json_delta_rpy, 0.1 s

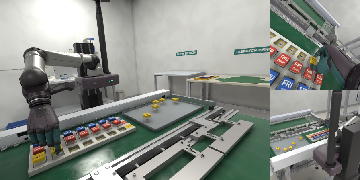R 606 -338 44, 0 0 -100, 100 1 0, 13, tips 15 28 124, 16 68 125, 7 45 63, -10 42 56, -22 42 51. Base. Camera 1067 -345 286, -80 56 -21, 59 81 -8

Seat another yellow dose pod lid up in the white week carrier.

{"arm": {"grip": 0.00}}
